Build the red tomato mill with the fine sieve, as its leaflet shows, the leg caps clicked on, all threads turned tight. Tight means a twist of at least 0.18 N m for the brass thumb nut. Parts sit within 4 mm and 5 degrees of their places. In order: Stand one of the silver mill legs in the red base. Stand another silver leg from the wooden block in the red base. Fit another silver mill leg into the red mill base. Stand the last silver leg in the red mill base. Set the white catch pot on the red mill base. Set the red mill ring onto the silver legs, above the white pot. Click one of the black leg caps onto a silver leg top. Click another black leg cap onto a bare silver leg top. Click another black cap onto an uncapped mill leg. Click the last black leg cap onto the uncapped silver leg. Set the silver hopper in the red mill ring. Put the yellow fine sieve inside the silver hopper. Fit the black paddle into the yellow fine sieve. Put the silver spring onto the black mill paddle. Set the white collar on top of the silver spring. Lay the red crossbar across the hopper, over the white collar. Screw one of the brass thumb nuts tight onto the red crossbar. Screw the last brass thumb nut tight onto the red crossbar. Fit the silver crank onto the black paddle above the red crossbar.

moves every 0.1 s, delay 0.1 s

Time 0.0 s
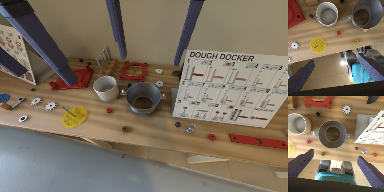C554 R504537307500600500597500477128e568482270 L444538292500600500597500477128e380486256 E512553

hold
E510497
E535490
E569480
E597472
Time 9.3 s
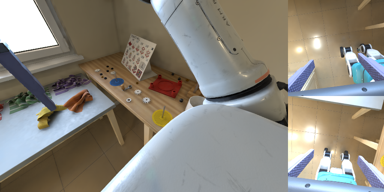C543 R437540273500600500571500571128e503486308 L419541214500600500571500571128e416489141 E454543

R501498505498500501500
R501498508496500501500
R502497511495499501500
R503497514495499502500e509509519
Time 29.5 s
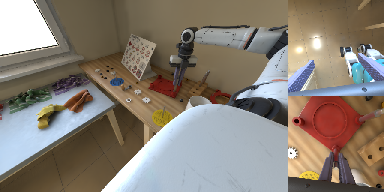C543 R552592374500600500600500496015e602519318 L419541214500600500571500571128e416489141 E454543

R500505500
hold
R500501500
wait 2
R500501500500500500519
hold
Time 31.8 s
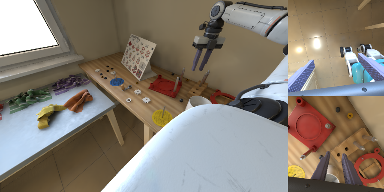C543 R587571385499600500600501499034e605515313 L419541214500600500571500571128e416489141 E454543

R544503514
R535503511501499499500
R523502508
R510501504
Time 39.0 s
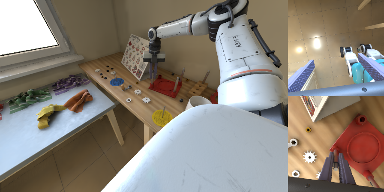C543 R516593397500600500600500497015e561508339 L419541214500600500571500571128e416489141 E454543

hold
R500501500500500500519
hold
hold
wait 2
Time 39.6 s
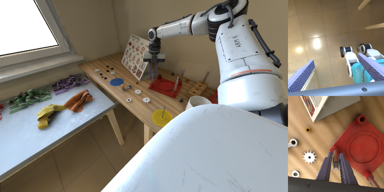C543 R516594397500600500600500497034e561508339 L419541214500600500571500571128e416489141 E454543

hold
R500491500
R500477500
R500464500
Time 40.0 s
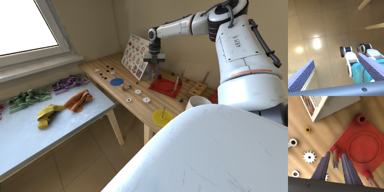C544 R516591396500600500600500497034e561507338 L419541214500600500571500571128e416489141 E454543

R500459500
R509460501502502500500
R525466502505506499500
R542477502507509499500
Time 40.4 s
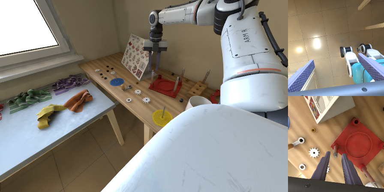C543 R519574397500600503600500494034e567501334 L419541214500600500571500571128e416489141 E454543

R555491503507509499500e547503482
R561500503507508499500e549512482
R560503503507508498500
R558503503506508498500
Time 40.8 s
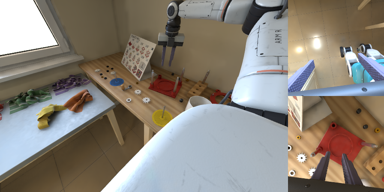C543 R543570398502599514598501481034e588506326 L419541214500600500571500571128e416489141 E454543

R556502503506508498500e532511480
R556502502506508497500e525499476
R560500502506508497500e522495474
R563501502506508497500e521497474
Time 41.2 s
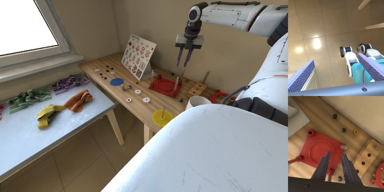C543 R568571399506597523595501469034e600509316 L419541214500600500570500571128e416489141 E454543

R565502503507509496500e518496475
R563502503506509496500e513494478
R558501502506508497500
R551501501505507497500
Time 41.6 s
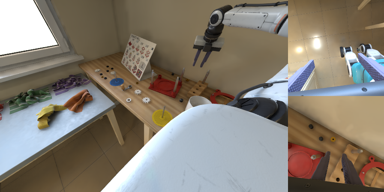C543 R596571400514594531591501458034e607507305 L419541214500600500571500571128e416489141 E454543

R541500501504506497500
R531500501503504497500
R516500500
R505500500
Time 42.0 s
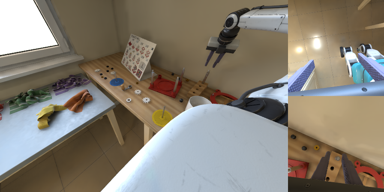C543 R612572400519591535587500451034e609507302 L419541214500600500571500571128e416489141 E454543

R500500500500501500500
hold
hold
R500513500
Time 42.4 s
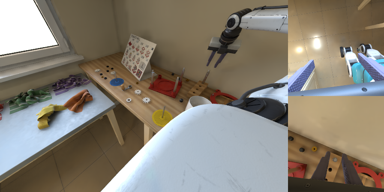C543 R613572400520591535587500450034e609507302 L419541214500600500571500571128e416489141 E454543

R500526499500500499500
R500531499
R500531500
R500530500
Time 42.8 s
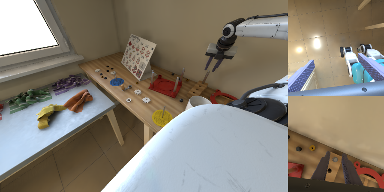C543 R613582400521591535587500450034e609509303 L419541214500600500571500571128e416489141 E454543

R500528500
R499521500
R499514500
R500507500
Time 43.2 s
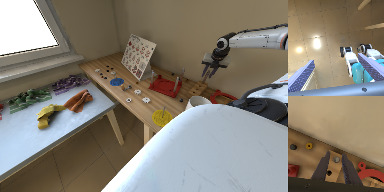C543 R612593400520591535587500450034e609512304 L419541214500600500571500571128e416489141 E454543

R501502500
hold
R500500500500500500466
R500500500
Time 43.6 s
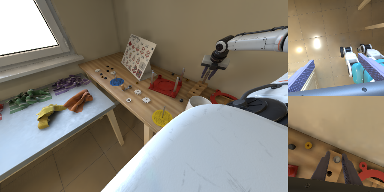C543 R613595400521591535587500450034e609512305 L419541214500600500571500571128e416489141 E454543

hold
hold
hold
hold
hold
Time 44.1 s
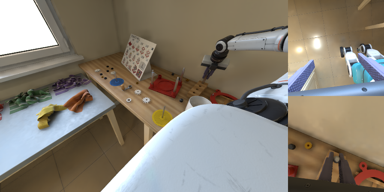C543 R613595400521591535587500450015e609512305 L419541214500600500571500571128e416489141 E454543

hold
R500489500
R500479500
R500475500
R499475500
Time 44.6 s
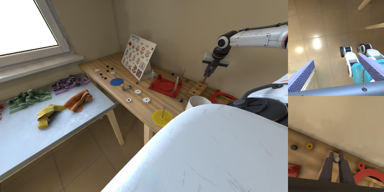C543 R613587400521591535587500450015e610510303 L419541214500600500571500571128e416489141 E454543

R495470503500498500500
R488466507500497500500
R473472517500496500500
R459482526500495500500
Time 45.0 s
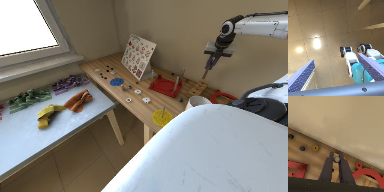C543 R606574404519591536589500454015e608509306 L419541214500600500571500571128e416489141 E454543

R453492529500496500500e483512531
R453498528501496500500
R458501523501496500500
R465500518501497500500
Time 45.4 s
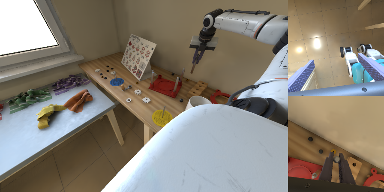C543 R587573415517592536591499460015e600517320 L419541214500600500571500571128e416489141 E454543

R469499515e484506517
R468500514501498501500e481491514
R461499514501497501500e473475513
R453500514501496500500e466473514
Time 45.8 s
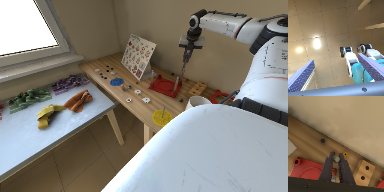C543 R572573422516591537593499462015e590513327 L419541214500600500571500571128e416489141 E454543

R446501512500496500500e461479516
R441502510500496501500
R442503509500495501500
R447505507500495500500
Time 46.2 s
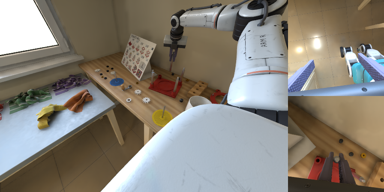C543 R547574427514591538595499468015e572506334 L419541214500600500571500571128e416489141 E454543

R461510505
R477518503501499501500
R490516501501499501500
R498507500
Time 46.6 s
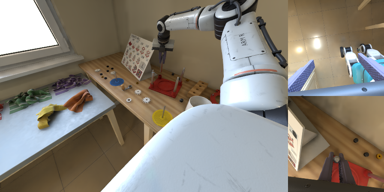C544 R535580428513591539596499471015e564507337 L419541214500600500571500571128e416489141 E454543

hold
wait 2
R500500500
R500501500
R500507500
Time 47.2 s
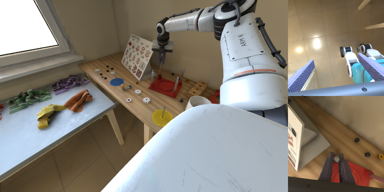C543 R535580428512591539596500471015e564507338 L419541214500600500571500571128e416489141 E454543

R500512500
R500511500
R500507500
R500505500
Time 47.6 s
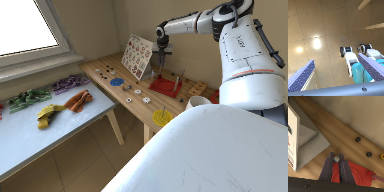C544 R535584428513591539596499471015e564508338 L419541214500600500571500571128e416489141 E454543

R500504500
R500504500
R500503500
hold
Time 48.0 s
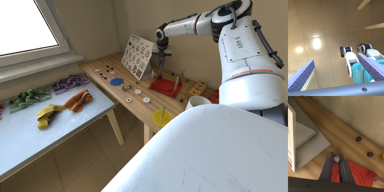C543 R535586428512591539596499471015e564509338 L419541214500600500571500571128e416489141 E454543

hold
R500501500
R500506500
R500511500
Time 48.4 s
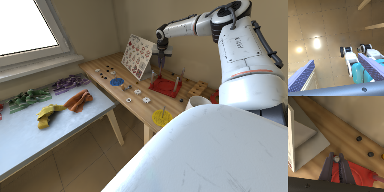C543 R535588428512591539596500471015e564509339 L419541214500600500571500571128e416489141 E454543

R500512500
R500511500
R500508500
R500506500
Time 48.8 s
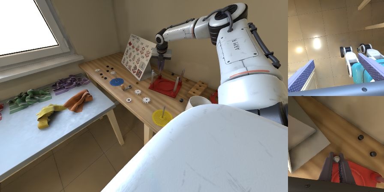C543 R535593428513591539596499471015e563511339 L419541214500600500571500571128e416489141 E454543

hold
hold
R500501500499500500519
hold
hold
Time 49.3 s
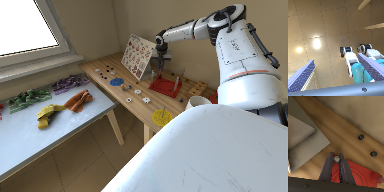C543 R535593428513591539596499471015e563511340 L419541214500600500571500571128e416489141 E454543

hold
hold
hold
R500497500
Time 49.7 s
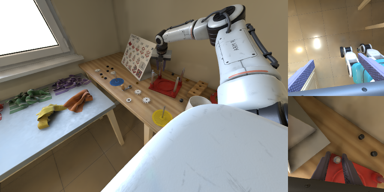C543 R535593428513591539596499471034e563511340 L419541214500600500571500571128e416489141 E454543

R500484500
R500470500
R500460500
R501458497500499500512
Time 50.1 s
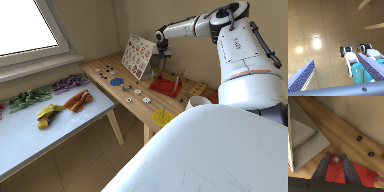C543 R535584428512591539596499471034e564508338 L419541214500600500571500571128e416489141 E454543

R507462485497498501500
R514470469495497501522
R522482456494496501500e545495479
R525494449494496501518e553510478
